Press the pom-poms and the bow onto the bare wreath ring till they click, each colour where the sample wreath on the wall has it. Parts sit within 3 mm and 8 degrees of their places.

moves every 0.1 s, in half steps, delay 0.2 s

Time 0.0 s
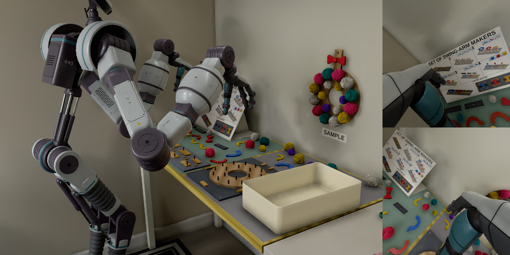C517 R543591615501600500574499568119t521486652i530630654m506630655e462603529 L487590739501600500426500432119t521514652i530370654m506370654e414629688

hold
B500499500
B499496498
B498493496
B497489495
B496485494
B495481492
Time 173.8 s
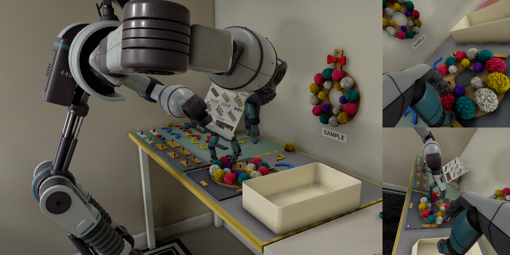C517 R546591525500600500505500600049t521523653i533593654m509593654e486509409 L527643603500600500400500505044t521474653i534410655m509409654e443586706

L500466500e511480505
L500468500
L500470500
L500482500
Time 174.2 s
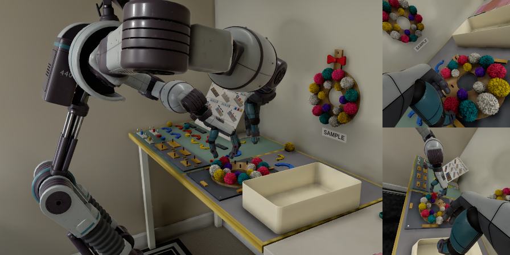C517 R546591525500600500505500600049t521523653i533593654m509593654e486509409 L527636603500600500400500505044t522474653i534410655m509410654e444583707

hold
hold
hold
L500498498e497510495
Le485536486
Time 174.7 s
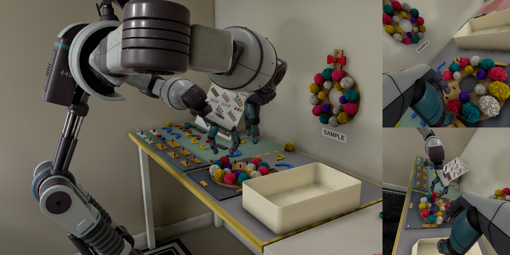C517 R546591525500600500505500600049t521523653i533593654m509593654e486509409 L527633603500600500400500505044t522474653i534410655m509410654e445581707

Le474558480
Le469568475
Le468568470
Le468566466
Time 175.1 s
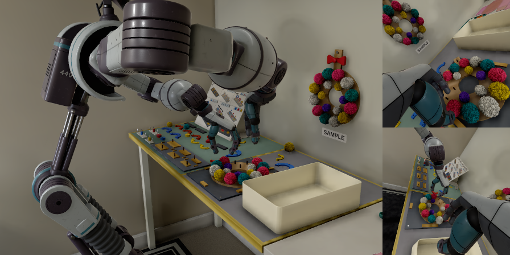C517 R546591525500600500505500600049t521523653i533593654m509593654e486509409 L527633602500600500400500505044t522474653i534411655m509410654e442588705

L500504500e469564463
Le470564459
Le471562455
Le471560453
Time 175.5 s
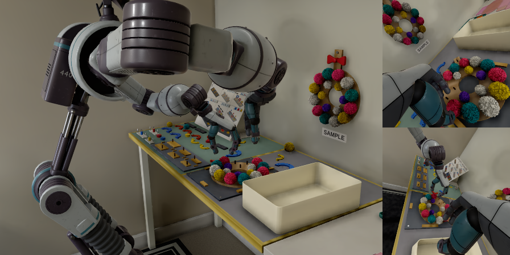C517 R546591525500600500505500600049t521523653i533593654m509593654e486509409 L527633603500600499400500505044t522474653i534411655m509410654e435602698

L498500500e472560449
L498502500502500500500e473558445
Le474556441
Le474554439
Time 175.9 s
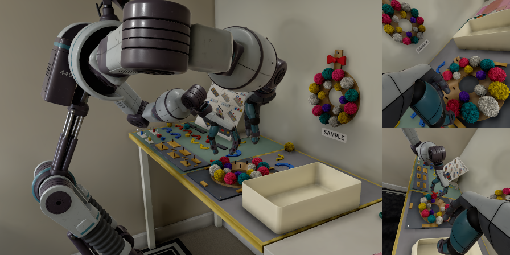C517 R546591525500600500505500600049t521523653i533593654m509593654e486509409 L527633603500600499400500505044t522474653i534411655m509410654e429615688

Le475554435
Le476550431
Le477548427
L500500498e477544425
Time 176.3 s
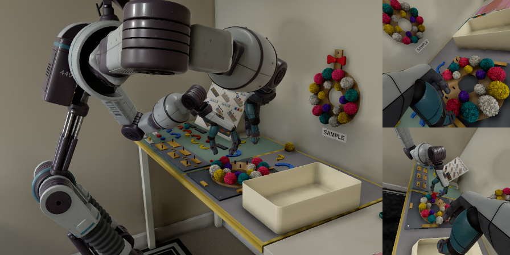C517 R546591525500600500505500600049t521523653i533593654m509593654e486509409 L527633603500600499400500505044t522474653i534411655m509410654e423627675

Le480542422
Le483538420
Le484534425
L498500500e490520451
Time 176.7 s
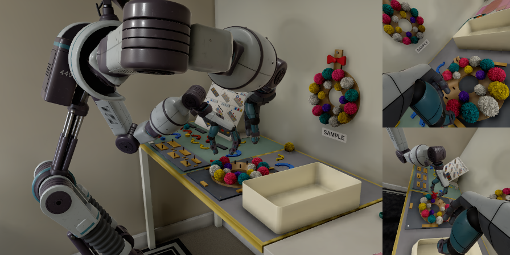C517 R546591525500600500505500600049t521523653i533593654m509593654e486509409 L527633603500600499400500505044t522474653i534411655m509410654e418637659

L498500500
hold
hold
hold
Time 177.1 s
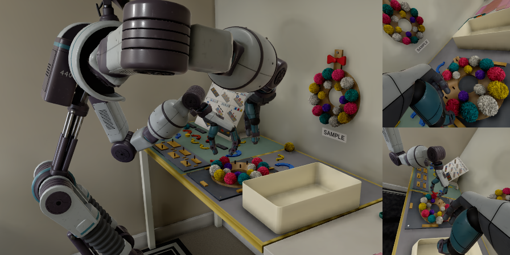C517 R546591525500600500505500600049t521523653i533593654m509593654e486509409 L527633603500600500400500505044t522474653i534411655m509410654e416642648

L497496516500498500500t500499500i500501500m500501500
L490492537502496500500t499500500i499500500m501500500
L482494562502492498500t500492499i500504499m500503499
L478496581503490497500t500499500i500501500m500501500
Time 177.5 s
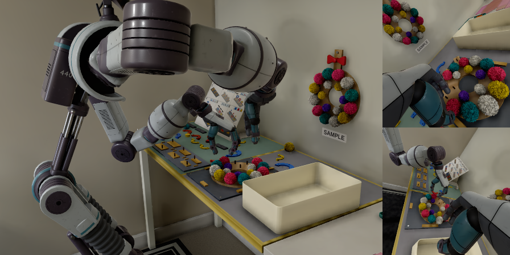C517 R546591525500600500505500600049t521523653i533593654m509593654e486509409 L527633604500600500400500504043t522474653i534411655m509410654e416641649

L475498595505488497500t500499500
L473500603504486499500t501490498i500505499m500505499
L471500604504486499500t500500501i500501500m500501500
L471498604507486497500t500498500i500501500m500501500
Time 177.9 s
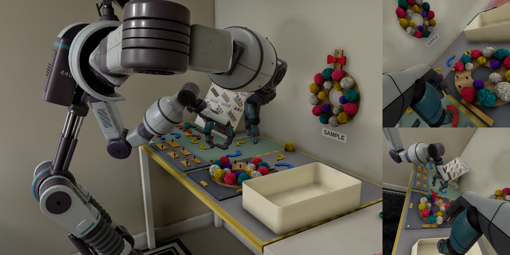C517 R546591525500600500505500600049t521523653i533593654m509593654e486509409 L523632620502600502400502497039t521471653i534412654m509412654e407640657

L471500604506486499500t499505501i500498501m500499501
L473500603506486499500
L473500603506486499500
L471500604506486499500t500501500
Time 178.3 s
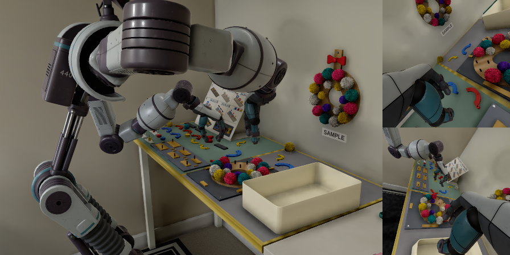C517 R546591525500600500505500600049t521523653i533593654m509593654e486509409 L516632643502600506401503487034t522468653i534414654m509414654e395636667

L471500604507486497500
L469500604507486497500
L468500601506486499500
L464500599506486499500
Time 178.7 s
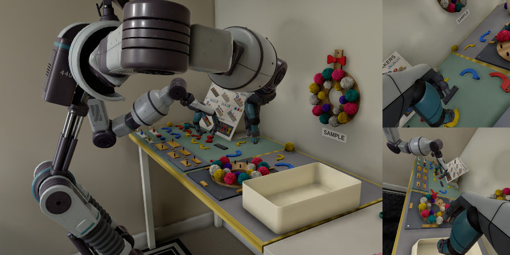C517 R546591525500600500505500600049t521523653i533593654m509593654e486509409 L510632665503599510403505477037t521470653i534413655m509413654e384632675

L462500600506486499500
L460500600506486499500
L456500597506486499500
L454498596506486499500
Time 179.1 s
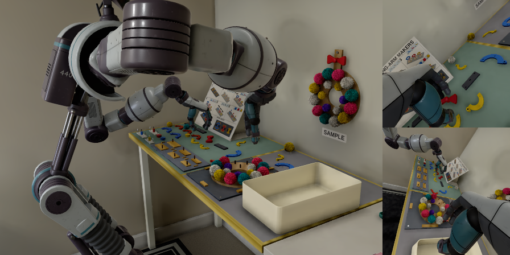C517 R546591525500600500505500600049t521523653i533593654m509593654e486509409 L503632688502599514406507467037t521470653i534413655m509414654e373626681

L452500596506486499500
L451500594506484499500
L447500593506484501500
L445500592506486501500
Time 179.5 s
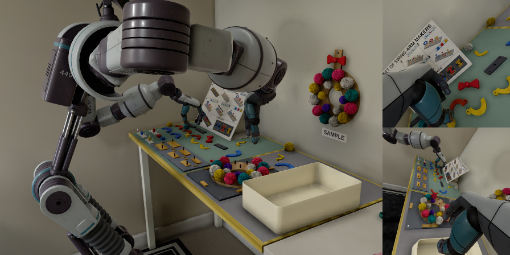C517 R546591525500600500505500600049t521523653i533593654m509593654e486509409 L493632709501598518410509458037t521470653i534413655m509414654e361620684

L447498591506486499500
L445500590506486501500
L445500592508486502500
L447500593508486502500
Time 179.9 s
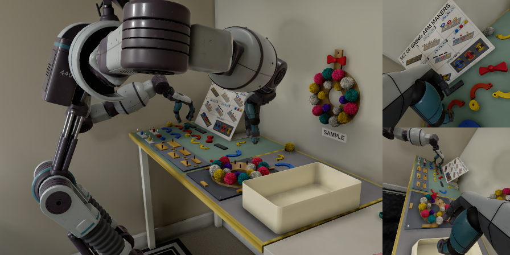C517 R546591525500600500505500600049t521523653i533593654m509593654e486509409 L481632729499598521415510448037t521470653i534413655m509414654e352615685

L447500593506486501500
L447500591506486501500
L449502585506486501500
L455502574506488501500
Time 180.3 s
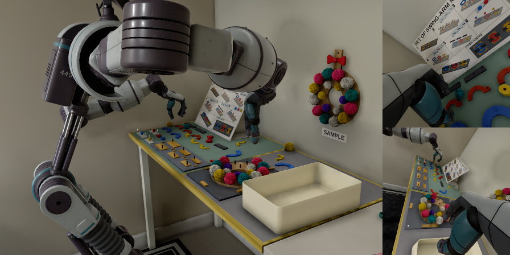C517 R546591525500600500505500600049t521523653i533593654m509593654e486509409 L470632749496597525421512440037t521470653i534413655m509414654e346611686

L467506556506492501500
L480510535504494501500
L490506516
hold
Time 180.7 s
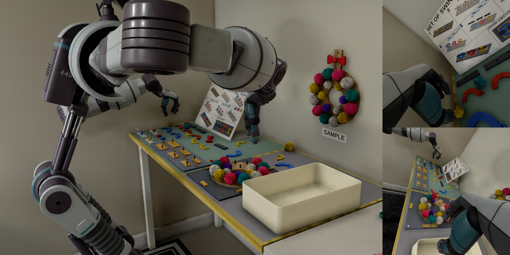C517 R546591525500600500505500600049t521523653i533593654m509593654e486509409 L460633765493596527426513434037t521470653i534413655m509414654e343609687

L500500500
hold
L500504500
L500520498
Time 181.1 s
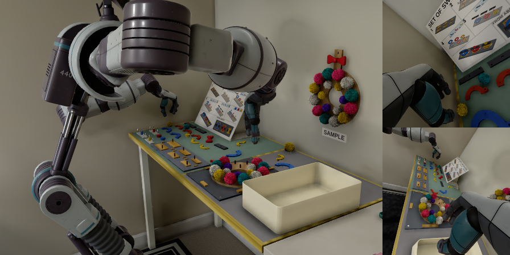C517 R546591525500600500505500600049t521523653i533593654m509593654e486509409 L459633767493596528427514433037t521470653i534413655m509414654e343609687

L500538498t500498500i500502500m500502500
L500554498t500495500i500505500m500505500
L500562498i500506500m500505500
L498556498t500496500i500506500m500505500
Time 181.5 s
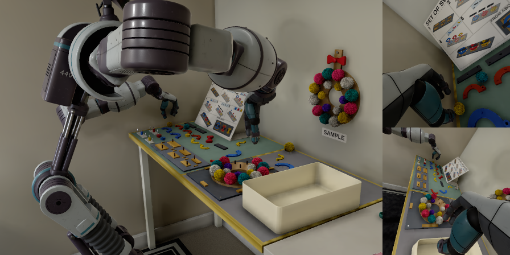C517 R546591525500600500505500600049t521523653i533593654m509593654e486509409 L459638767492596528427513433036t521470653i534414655m509414654e343611685

L500536500t500496500i500506500m500505500
L500518500i500506500m500505500
Lt500496500i500506500m500501500
Lt500499500i500501500
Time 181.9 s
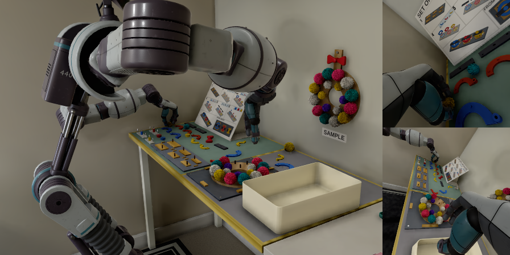C517 R546591525500600500505500600049t521523653i533593654m509593654e486509409 L459648767492596528427514433023t521464653i534421655m509421655e343614681

L500504500t500495499i500501499m500501499
Lt501491497i499503498m500504498
Lt501490497i499504498
R502500498 L500500500i499505499m500505499
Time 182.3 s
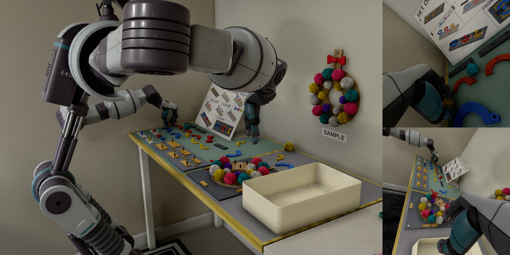C517 R546591525500600500505500600049t521523653i533593654m509593654e486509409 L459649767493596528427514433019t521463653i534424655m509423654e343614681

R508498483 L500484500
R518498465 L503462497t501493498m500504499
R526496446 L508436483t501495499i500503499m500503499
R533498435 L516424467
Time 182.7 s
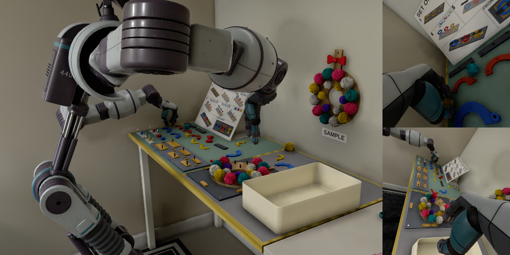C517 R546591524500600500505500600049t521523653i533593654m509593654e485509409 L459648767493596528427514433016t522461653i533425655m509424654e343614681

R529498443 L529434441500498500500t500494499
R521498460 L542456419t500493498i499503499
R511500480 L547480406500498502500t500491498i499504499m500503499
L550494404500498500500m500504499e533526489
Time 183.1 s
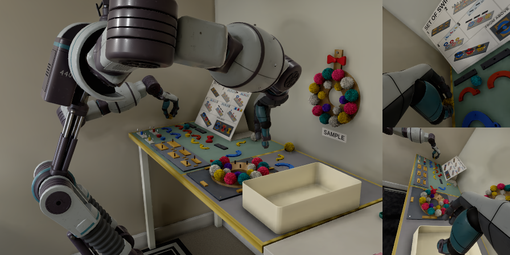C517 R552590512500600501505499600049t521523653i533593654m509593654e480505408 L462634760493596528427514433017t522462653i534425654m509424654e344612684

L548502402500498500500i499505499e538530486
L548502402500498500500t501491498m499505499e544530485
L549502400i499506498m499505498
L550500400498498500500
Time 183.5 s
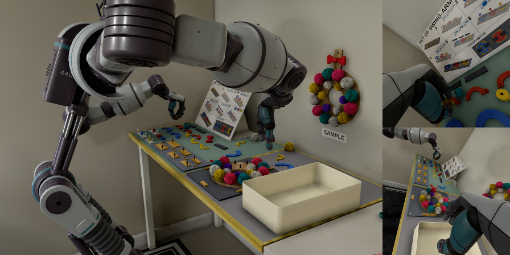C517 R554590509500600500505500600049t521523653i533593654m509593654e480505407 L472631739492596529428515432016t522461653i534425655m509424654e351618681

L550502400498496502500
L550502402
L550500402500498500500t500490498
L548500402
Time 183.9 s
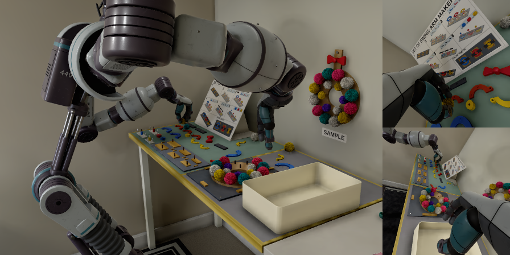C517 R554590509500600500505500600049t521523653i533593654m509593654e480505407 L483631718492596528429514431015t522461653i533426654m509425654e363626677

L548502402500498500500e568530468
L548502400e571528466
L549502400498498502500e574528461
L550502402e575526455
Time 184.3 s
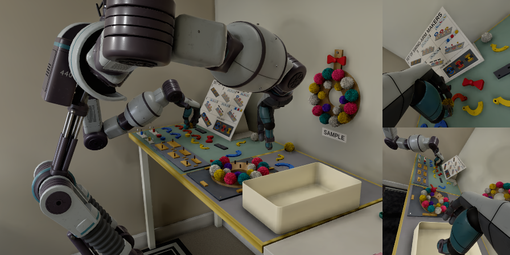C517 R554590509500600500505500600049t521523653i533593654m509593654e480505407 L494631697491596528430515430015t521461653i533426654m509425654e377634670

L550500402500498500500e576524453
L548500402500498500500e574522451
L548502400e572522440
L550500400498498500500e572526407
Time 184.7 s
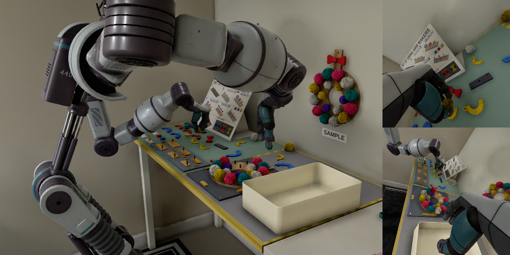C517 R554590509500600500505500600049t521523653i533593654m509593654e480505407 L504631675491596528431514429015t521461653i533426654m509425654e393639660

L549502400e569524400
L548500400500498500500t500491497i500504499m500504499e567512420
L548502402t501490497e563504438
L550500404500498500500e562500440
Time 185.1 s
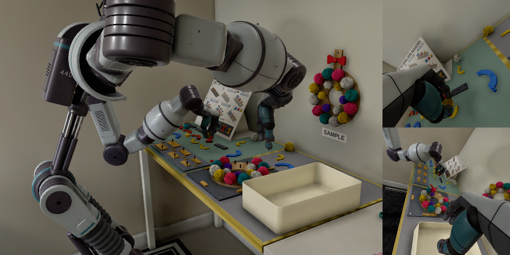C517 R554590509500600500505500600049t521523653i533593654m509593654e480505407 L515631654490596527433514427015t521461653i533426654m509425654e408644643

L550502402i499506498m500506498e560498440
L550500400e559494437
L548500400498498500500e558490441
L548502402500498500500e559486447
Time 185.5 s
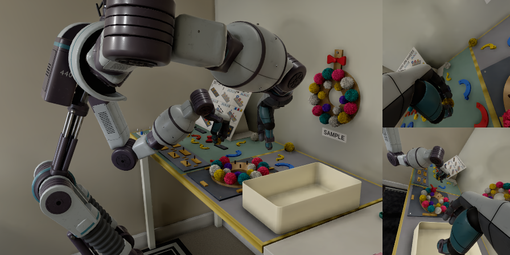C517 R554590509500600500505500600049t521523653i533593654m509593654e480505407 L525631633490596527434514427015t522460653i534426654m509424654e422645630

L548504402500498500500
L548506404
L544518411498498500500e538486441
L537528426e528488465
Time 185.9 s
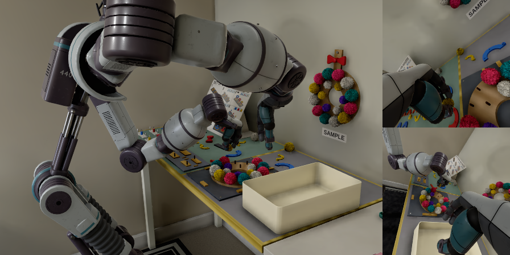C517 R554590509500600500505500600049t521523653i533593654m509593654e480505407 L536632611489595528435514425015t522461653i534427654m509425654e434642617

L522534454e516494493
L510534482498500498500e503500513
L503522497e497502514
L500506500i499504499m500504498
